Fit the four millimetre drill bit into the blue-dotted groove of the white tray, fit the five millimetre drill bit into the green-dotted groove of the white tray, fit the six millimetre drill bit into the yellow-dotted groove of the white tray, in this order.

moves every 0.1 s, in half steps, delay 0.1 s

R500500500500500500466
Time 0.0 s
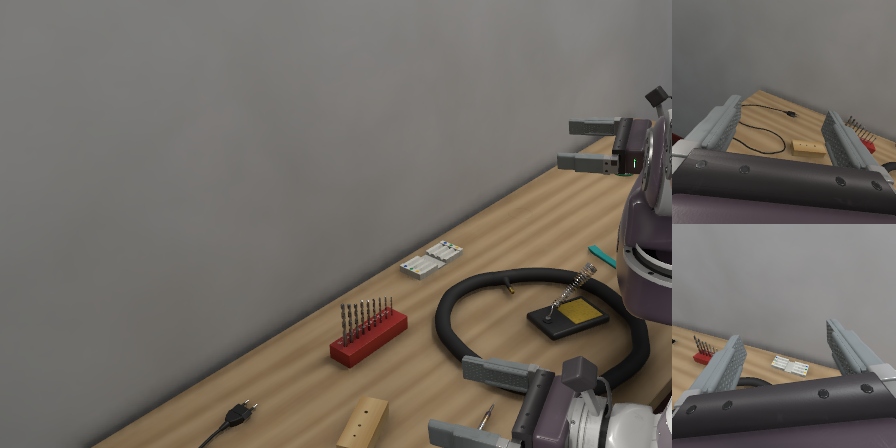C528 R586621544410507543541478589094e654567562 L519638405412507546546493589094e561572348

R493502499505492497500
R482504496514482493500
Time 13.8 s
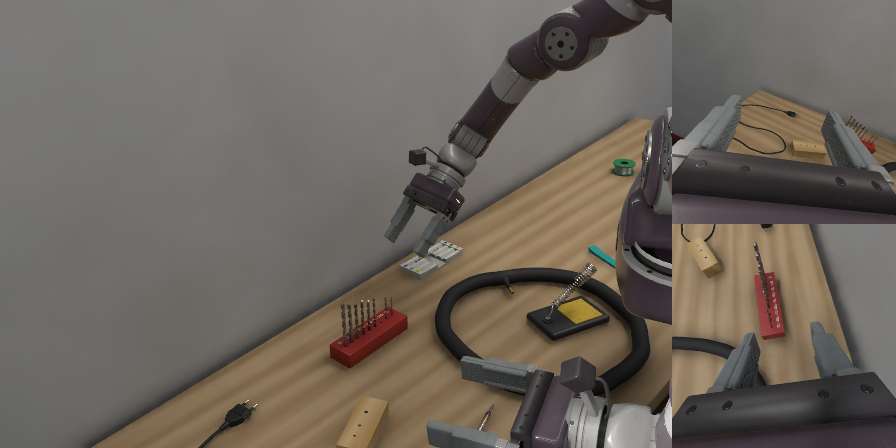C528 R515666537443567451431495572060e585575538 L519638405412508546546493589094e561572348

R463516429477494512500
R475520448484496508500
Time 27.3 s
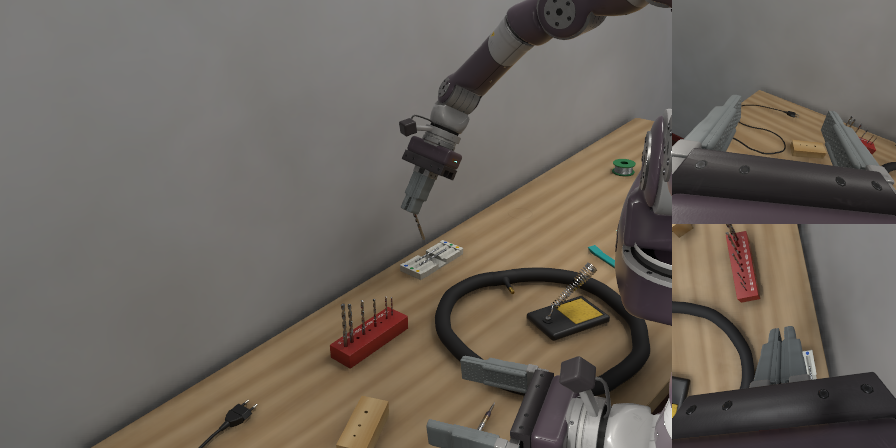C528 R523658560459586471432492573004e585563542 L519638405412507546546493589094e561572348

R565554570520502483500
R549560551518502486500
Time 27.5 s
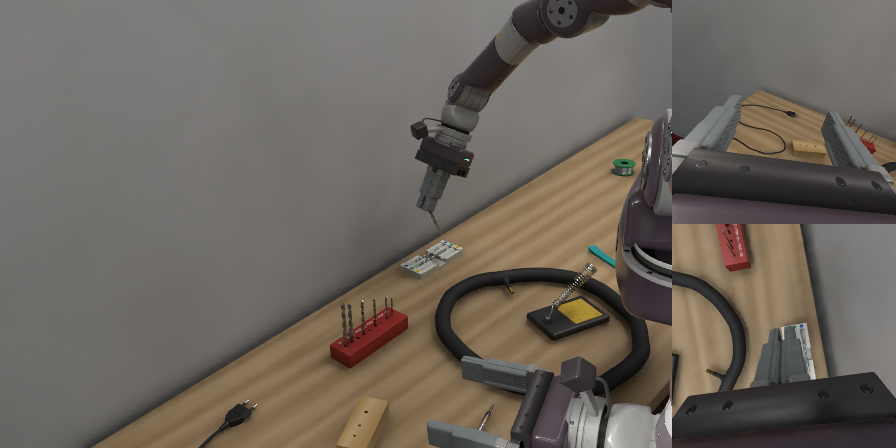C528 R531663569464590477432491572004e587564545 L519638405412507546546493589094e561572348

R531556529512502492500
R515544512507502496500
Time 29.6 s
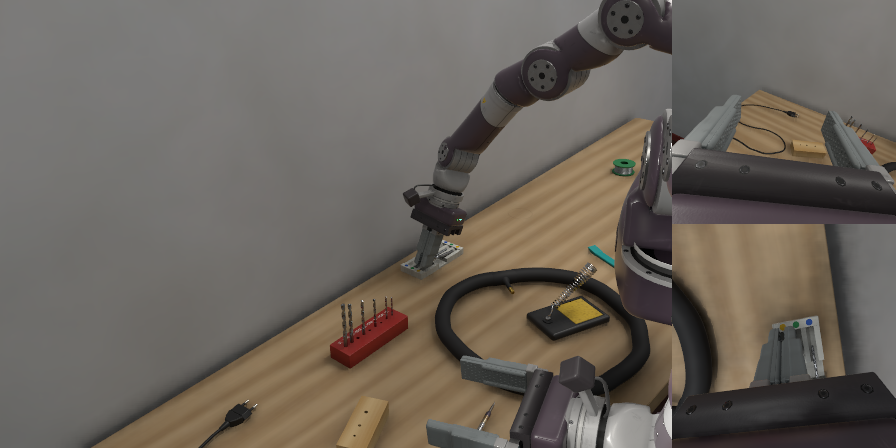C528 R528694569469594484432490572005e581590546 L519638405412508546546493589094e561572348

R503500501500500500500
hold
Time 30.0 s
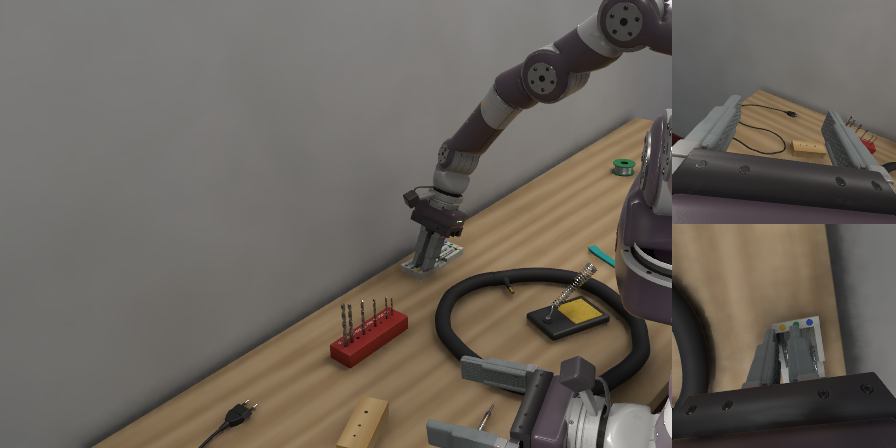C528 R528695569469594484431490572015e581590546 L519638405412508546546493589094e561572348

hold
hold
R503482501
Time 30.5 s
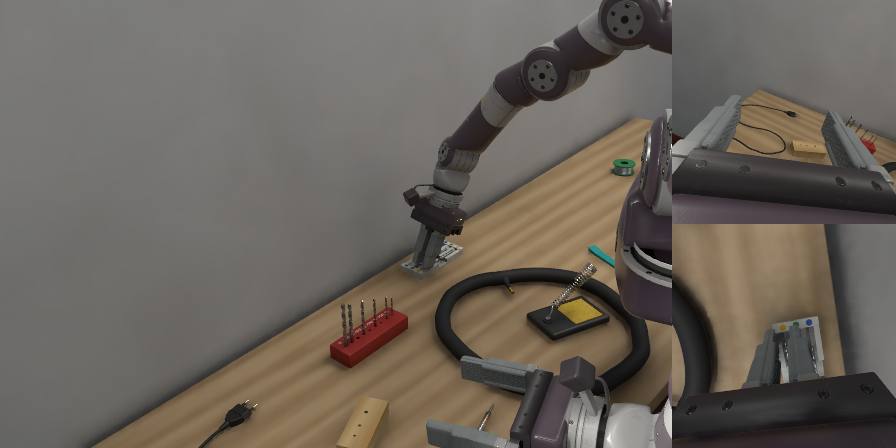C528 R528693569468594484432489572016e581589546 L519638405412508546546493589094e561572348

R513430491500500500530
R522420486
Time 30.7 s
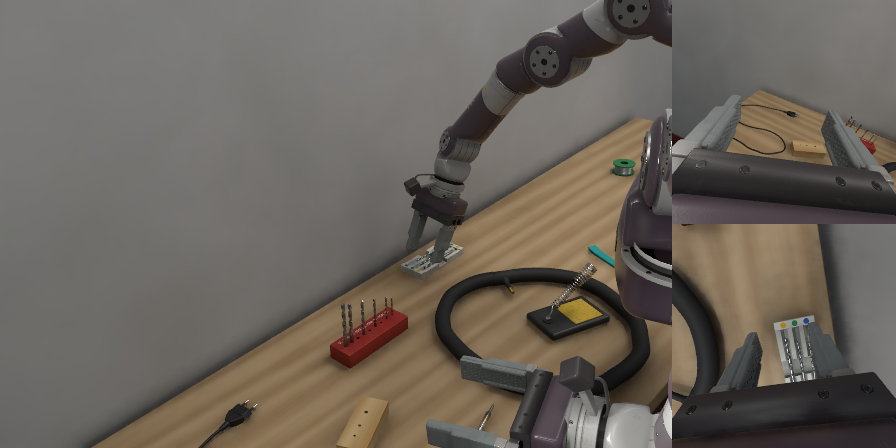C528 R528686568468594484432489572060e582583546 L519638405412508546546493589094e561572348

R534416478
R545422470
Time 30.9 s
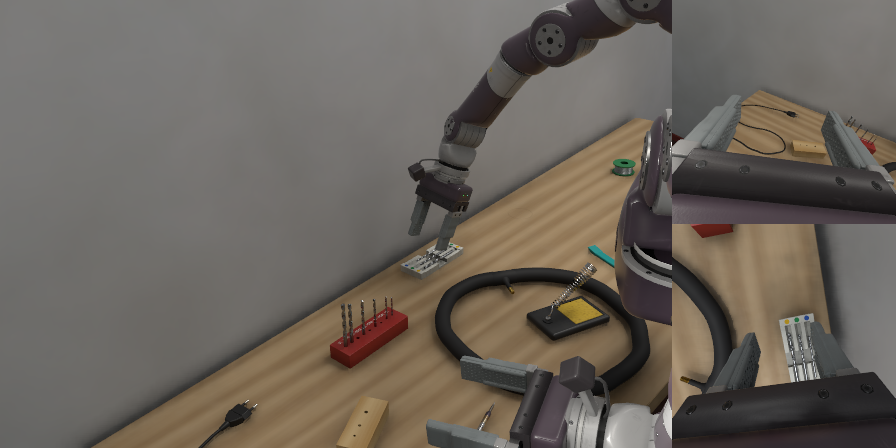C528 R531678567468593485432488572060e583575545 L519638405412507546546493589094e561572348

R552432466e541430470
R556448464
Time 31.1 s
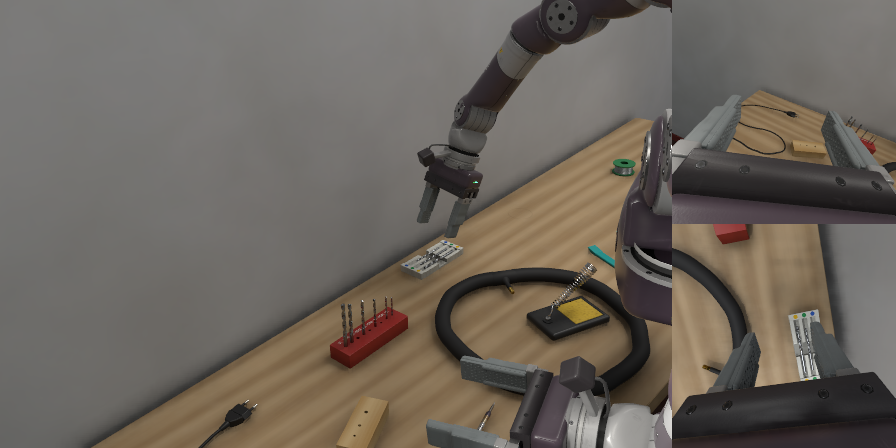C528 R536670563468593485432488572060e586565542 L519638405412507546546493589094e561572348

R553462464
R543476471
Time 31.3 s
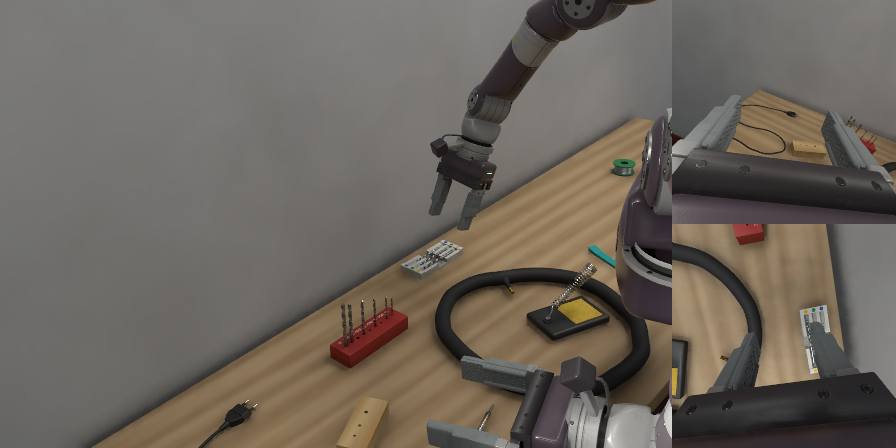C528 R541665560468593485432488572060e591559539 L519638405412507546546493589094e561572348

R532486479
R518494491
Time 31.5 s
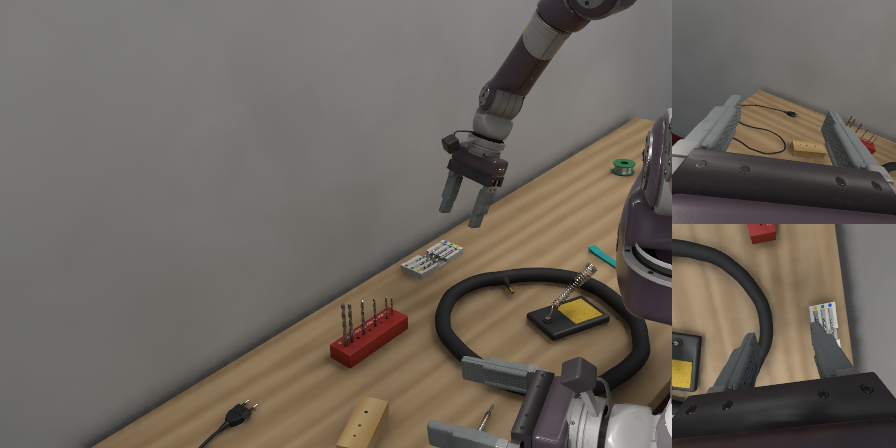C528 R545663557468593485432488572060e594555536 L519638405412507546546493589094e561572348

hold
hold
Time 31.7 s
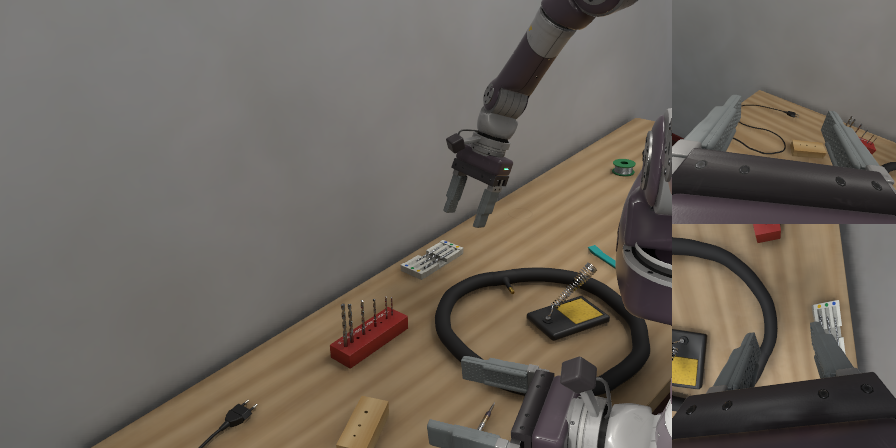C528 R546662556468593484432489572060e595554536 L519638405412507546546493589094e561572348

hold
R502498499
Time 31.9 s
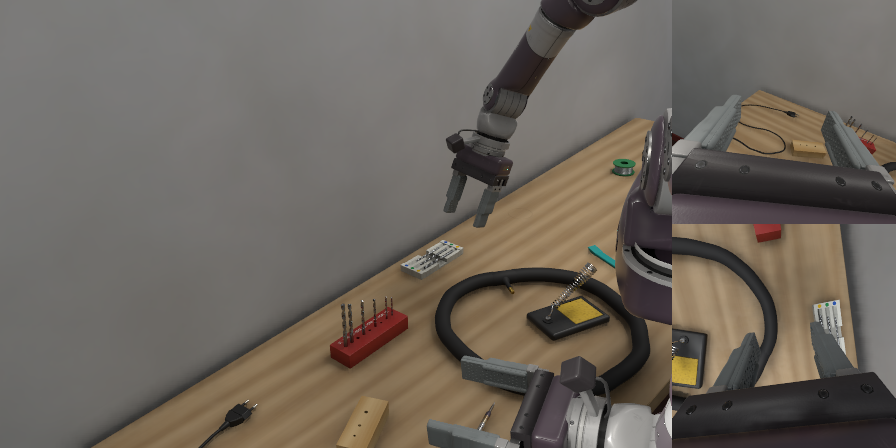C528 R546662556468594484432489572060e595554536 L519638405412508546546493589094e561572348

hold
hold
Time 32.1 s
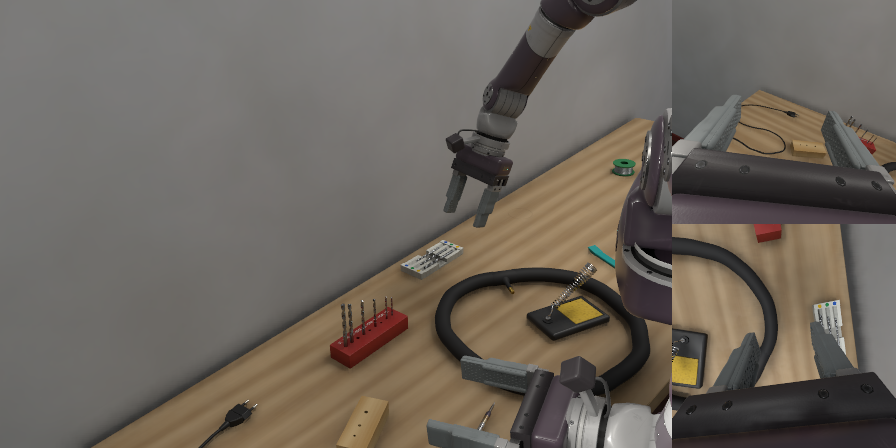C528 R546662556468594484432489572060e595554536 L519638405412508546546493589094e561572348

hold
hold
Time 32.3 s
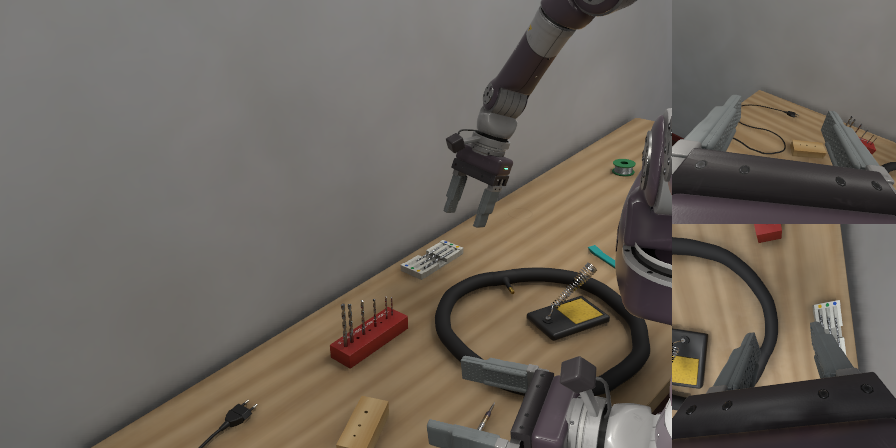C528 R546662556468594484432489572060e595554536 L519638405412507546546493589094e561572348

hold
hold
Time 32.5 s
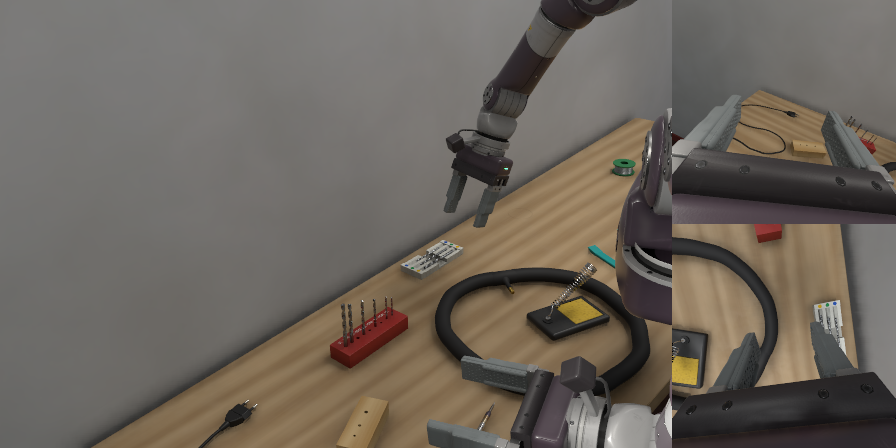C528 R546662556468594484432489572060e595554536 L519638405412507546546493589094e561572348

hold
hold
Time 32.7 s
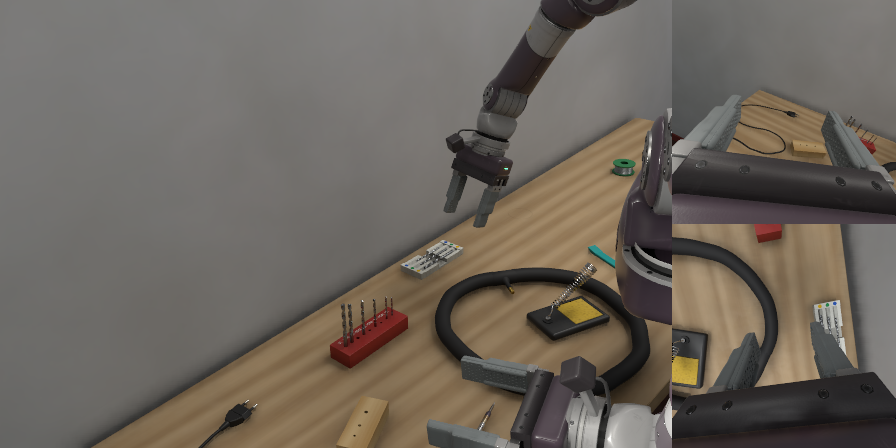C528 R546662556468594484432489572060e595554536 L519638405412507546546493589094e561572348

hold
hold
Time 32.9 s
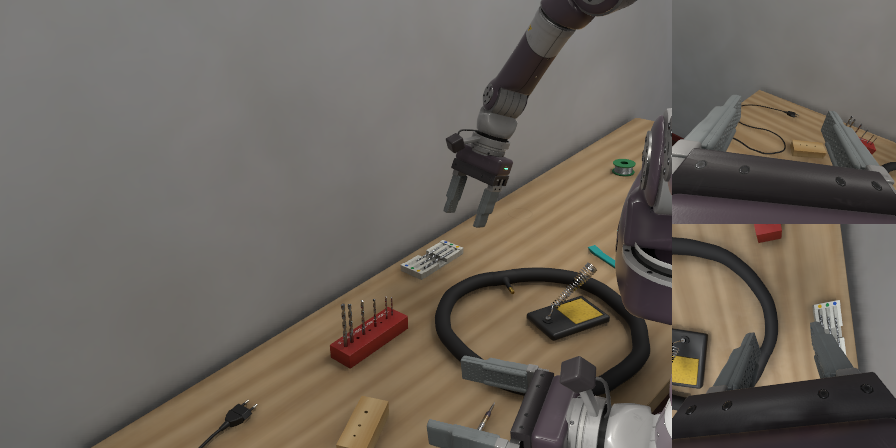C528 R546662556468594484432489572060e595554536 L519638405412507546546493589094e561572348

done
